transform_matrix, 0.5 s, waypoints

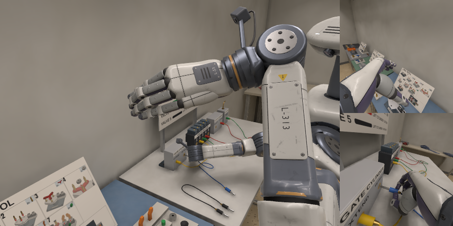R 625 -223 34, 44 -23 -87, -7 -97 22, 2, tips 19 34 106, 19 58 108, 7 45 63, -10 43 57, -22 42 52. L 343 434 615, 73 -16 -67, -41 -88 -24, 96, tips 15 12 123, 21 -106 124, 4 -106 125, -13 -107 122, -28 -104 102. Base. Camera 71 803 773, 52 -77 -37, -83 -56 -1
right matrix: 0.897 -0.073 0.437 0.625 0.035 -0.972 -0.233 -0.223 0.441 0.224 -0.869 0.034; gripper: 0.002; thumb: 0.019 0.034 0.106; index: 0.019 0.058 0.108; middle: 0.007 0.045 0.063; ring: -0.010 0.043 0.057; little: -0.022 0.042 0.052
left matrix: 0.548 -0.411 0.728 0.343 -0.451 -0.879 -0.157 0.434 0.705 -0.242 -0.667 0.615; gripper: 0.096; thumb: 0.015 0.012 0.123; index: 0.021 -0.106 0.124; middle: 0.004 -0.106 0.125; ring: -0.013 -0.107 0.122; little: -0.028 -0.104 0.102
base: 0.000 0.000 0.000

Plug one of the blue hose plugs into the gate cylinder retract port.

right matrix: 0.896 -0.072 0.437 0.636 0.035 -0.972 -0.232 -0.223 0.442 0.223 -0.869 0.034; gripper: 0.000; thumb: 0.019 0.039 0.104; index: 0.019 0.054 0.106
left matrix: 0.548 -0.412 0.728 0.343 -0.451 -0.879 -0.157 0.433 0.704 -0.242 -0.667 0.615
